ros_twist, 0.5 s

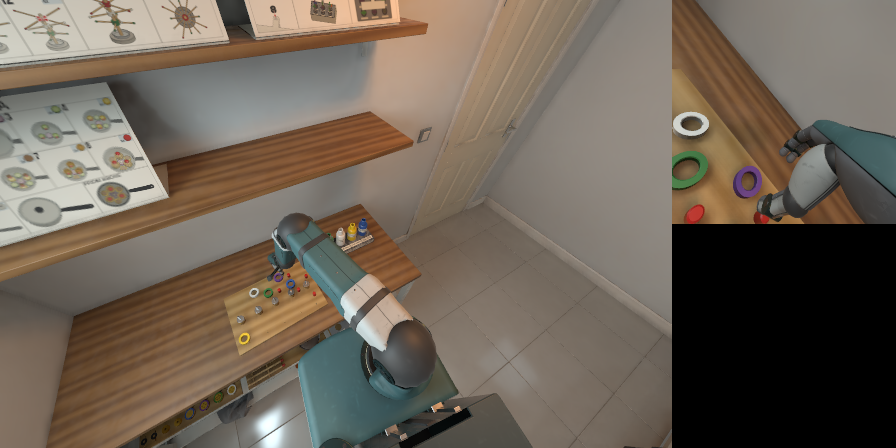R 619 238 87, 0 0 -100, 93 37 0, 60, tips 16 9 125, 21 84 126, 4 84 126. Base. Camera 13 148 1059, 61 -21 -76, -33 -94 0

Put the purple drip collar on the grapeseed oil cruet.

twist: {linear: {x: -0.015, y: 0.016, z: -0.045}, angular: {x: 0.00, y: 0.00, z: 0.04}}
gripper: {position: 0.060}
thumb: {thumb_x: 0.000, thumb_y: 0.000, thumb_z: 0.000}
index: {index_x: 0.000, index_y: 0.000, index_z: 0.000}
middle: {middle_x: 0.000, middle_y: 0.000, middle_z: 0.000}
cmd_vel: {linear: {x: 0.000, y: 0.000}, angular: {z: 0.000}}
